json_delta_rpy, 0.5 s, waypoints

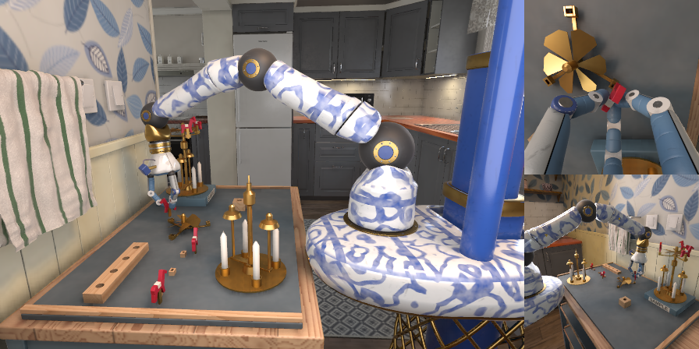R 596 -184 890, -11 9 -99, 73 -67 -14, 5, tips 0 -11 146, 6 8 143, -6 8 143. Camera 321 668 1191, 1 -97 -25, -100 -1 -1

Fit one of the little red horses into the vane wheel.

{"arm": {"position": {"x": -3.2, "y": -0.8, "z": -7.0}, "rotation": {"roll": 0.0, "pitch": 0.1, "yaw": 0.0}, "grip": 0.00, "thumb": {"thumb_x": 0.0, "thumb_y": 10.4, "thumb_z": -5.1}, "index": {"index_x": -4.9, "index_y": -7.5, "index_z": -3.7}, "middle": {"middle_x": 4.5, "middle_y": -6.4, "middle_z": -3.4}}}
